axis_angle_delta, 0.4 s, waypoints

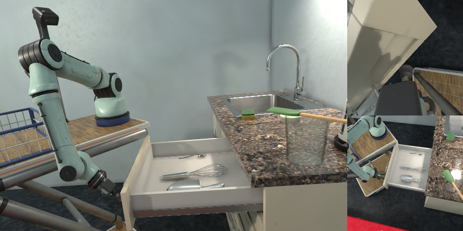R 56 -443 28, 47 -48 -74, -88 -20 -43, 40. Camera -257 -1127 509, 64 73 -26, 73 -67 -10

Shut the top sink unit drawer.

position: 0.5 -0.5 -1.0; rotation: -0.30 0.89 -0.34 0.2
